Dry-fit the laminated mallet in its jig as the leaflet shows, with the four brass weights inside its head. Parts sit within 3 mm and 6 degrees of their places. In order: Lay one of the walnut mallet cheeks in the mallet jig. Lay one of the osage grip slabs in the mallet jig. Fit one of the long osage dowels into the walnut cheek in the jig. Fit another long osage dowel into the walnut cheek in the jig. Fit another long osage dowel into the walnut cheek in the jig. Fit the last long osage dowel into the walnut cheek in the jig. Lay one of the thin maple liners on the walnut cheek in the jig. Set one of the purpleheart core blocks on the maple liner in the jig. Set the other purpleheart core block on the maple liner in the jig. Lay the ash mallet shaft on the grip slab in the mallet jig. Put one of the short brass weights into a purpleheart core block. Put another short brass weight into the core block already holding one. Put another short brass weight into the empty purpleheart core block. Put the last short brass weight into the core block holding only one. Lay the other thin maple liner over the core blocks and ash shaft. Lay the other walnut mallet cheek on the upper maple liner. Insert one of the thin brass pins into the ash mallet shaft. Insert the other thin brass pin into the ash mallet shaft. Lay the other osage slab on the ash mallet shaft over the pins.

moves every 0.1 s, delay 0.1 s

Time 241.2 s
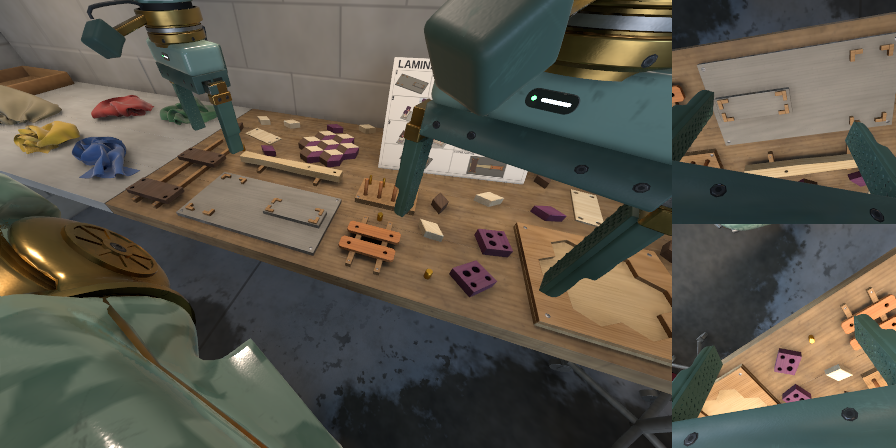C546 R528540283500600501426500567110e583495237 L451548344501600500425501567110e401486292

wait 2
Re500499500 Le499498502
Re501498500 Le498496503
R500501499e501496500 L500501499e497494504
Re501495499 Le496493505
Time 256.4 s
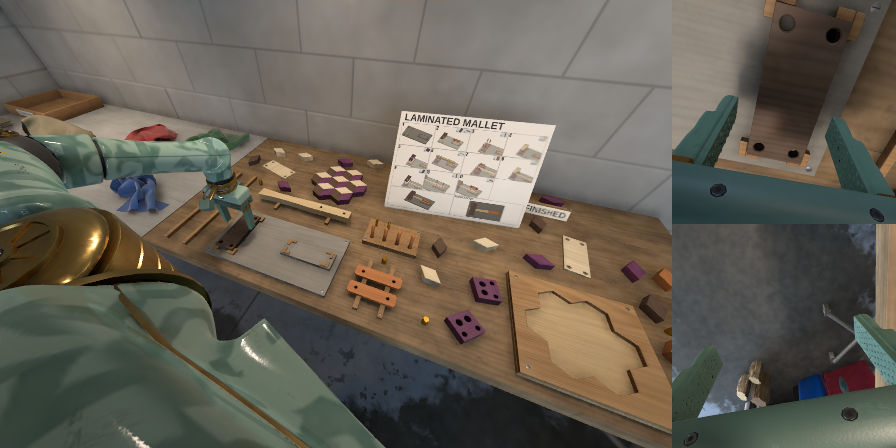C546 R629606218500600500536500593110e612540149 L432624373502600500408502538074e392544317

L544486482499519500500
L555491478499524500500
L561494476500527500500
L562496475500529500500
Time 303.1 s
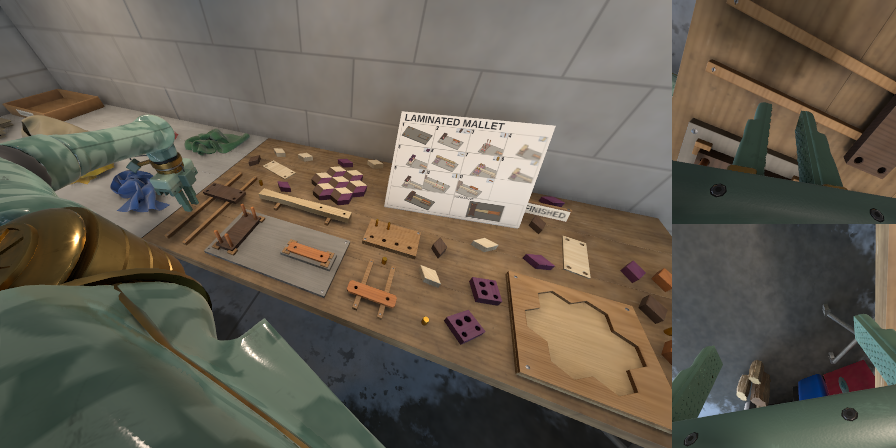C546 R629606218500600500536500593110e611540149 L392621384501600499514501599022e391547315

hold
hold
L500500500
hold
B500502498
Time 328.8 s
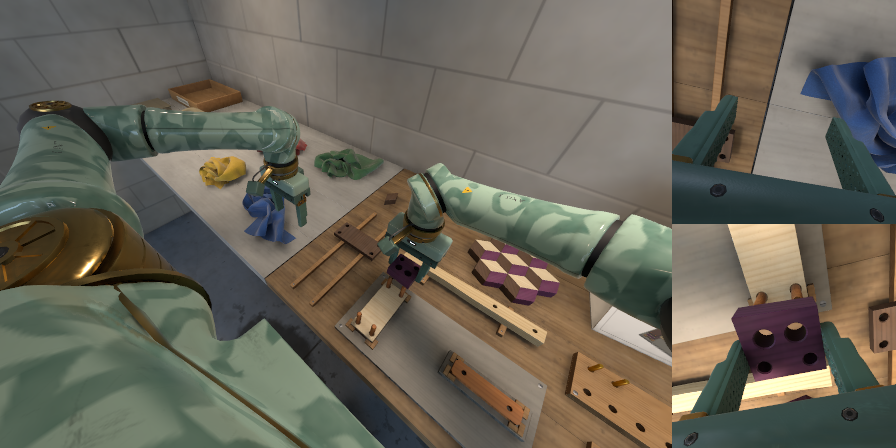C546 R538616323501600500427500568058e572541263 L472605358501600500425501566075e405541331

R489504488
R497507496
R500509499
R500508500
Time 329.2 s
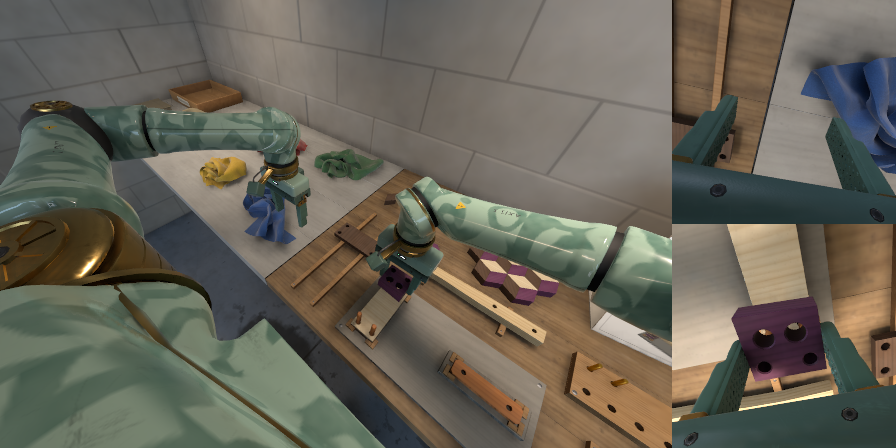C546 R534619319500600500426500567058e574544262 L472606358501600500425501566075e405541331

R500504500
hold
hold
hold
R500509500
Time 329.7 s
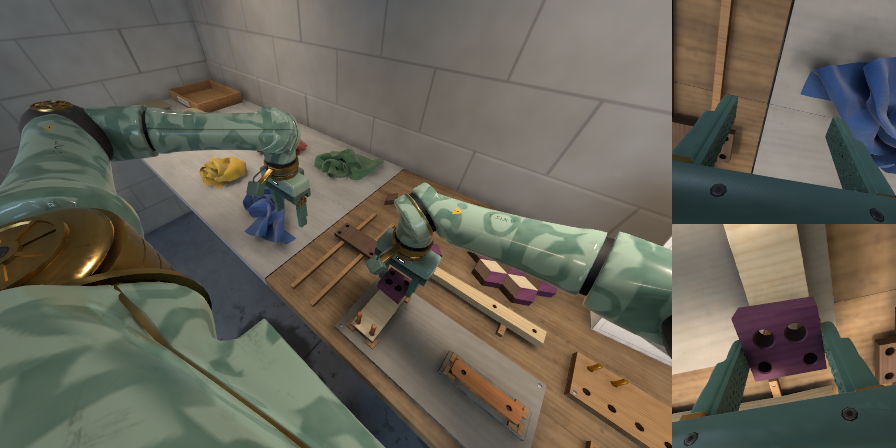C546 R534621319500600500426500567058e573545262 L472606358501600500425501566075e405541331

R501519500
R500522500
R500518500
R500511500
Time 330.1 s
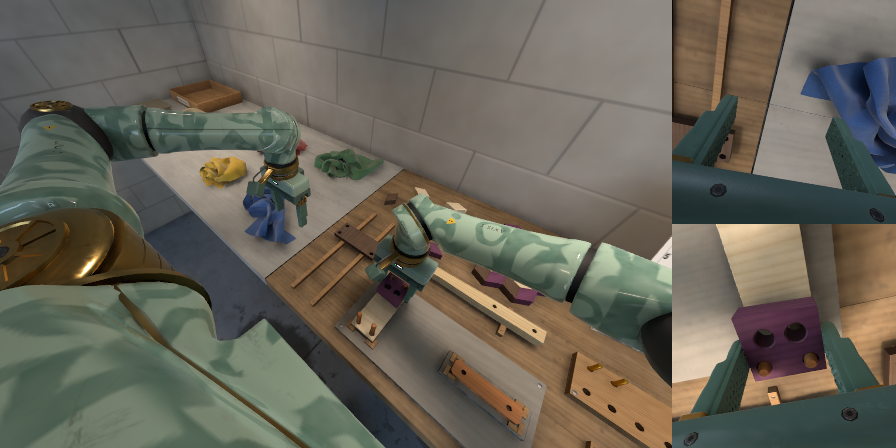C546 R534628319500600500426500567058e572550262 L472606358501600500425501566075e405541331

hold
hold
hold
R500501500501500500516
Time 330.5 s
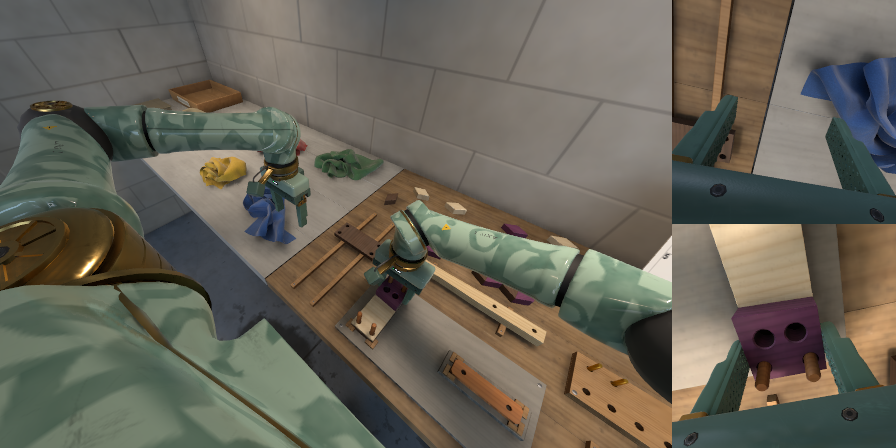C546 R535630319500600500426500567058e571550262 L472606358501600500425501566075e405541331

hold
hold
hold
R499490499
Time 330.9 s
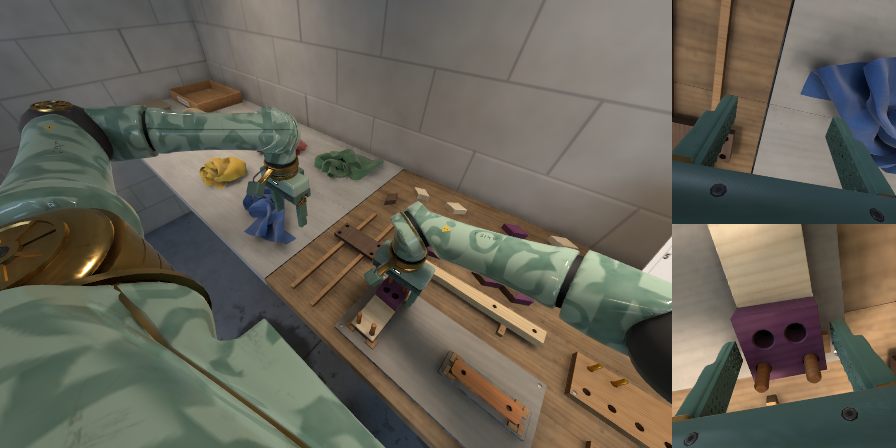C546 R535630319500600501426500567074e571551262 L472606358501600500425501566075e405541331

R500473499
R502463499500501500500
R503463497
R511471490499503500500
